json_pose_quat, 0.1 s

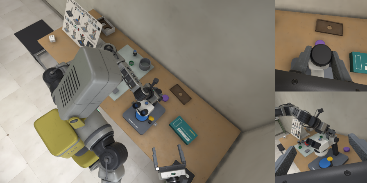R 253 -348 360, 55 83 -7, 83 -56 -1, 110. L 487 -82 226, 70 -7 -71, -11 -99 -1, 41. Base. Camera 45 -296 1170, 33 28 -90, 75 -65 7
{"right": {"position": [0.253, -0.348, 0.360], "rotation": [0.324, -0.645, -0.342, -0.601], "gripper": 0.110}, "left": {"position": [0.487, -0.082, 0.226], "rotation": [0.017, 0.923, -0.050, 0.382], "gripper": 0.041}, "base": [0.000, 0.000, 0.000]}

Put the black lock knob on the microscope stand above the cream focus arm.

{"left": {"position": [0.487, -0.082, 0.217], "gripper": 0.001}}
